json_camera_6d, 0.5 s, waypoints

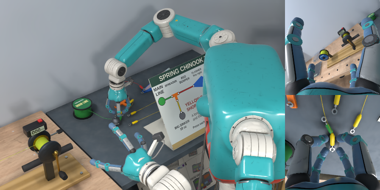R -100 69 2006, 3 82 57, 9 57 -82, 27, tips 0 -20 123, 20 0 124, 0 20 123, -20 0 123. L -68 141 1247, -64 -37 68, 76 -42 49, 126, tips 0 73 123, 73 0 123, 0 -73 123, -73 0 123. Base. Camera 1258, -3 -82 -57
{"right": {"position": [-0.100, 0.069, 2.006], "rotation": [0.996, -0.073, 0.058, 0.089, 0.569, -0.817], "gripper": 0.027, "thumb": [0.000, -0.020, 0.123], "index": [0.020, 0.000, 0.124], "middle": [0.000, 0.020, 0.123], "ring": [-0.020, 0.000, 0.123]}, "left": {"position": [-0.068, 0.141, 1.247], "rotation": [-0.107, -0.829, -0.549, 0.762, -0.423, 0.491], "gripper": 0.126, "thumb": [0.000, 0.073, 0.123], "index": [0.073, 0.000, 0.123], "middle": [0.000, -0.073, 0.123], "ring": [-0.073, 0.000, 0.123]}, "base": [0.000, 0.000, 0.000]}

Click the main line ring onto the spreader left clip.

{"right": {"position": [-0.100, 0.078, 2.012], "rotation": [0.995, -0.074, 0.059, 0.091, 0.570, -0.817], "gripper": 0.025, "thumb": [0.000, -0.019, 0.123], "index": [0.018, 0.000, 0.123], "middle": [0.000, 0.018, 0.123], "ring": [-0.019, 0.000, 0.123]}, "left": {"position": [-0.068, 0.141, 1.246], "rotation": [-0.107, -0.829, -0.548, 0.762, -0.423, 0.491], "gripper": 0.126, "thumb": [0.000, 0.073, 0.123], "index": [0.073, 0.000, 0.123], "middle": [0.000, -0.073, 0.123], "ring": [-0.073, 0.000, 0.123]}, "base": [0.000, 0.000, 0.000]}
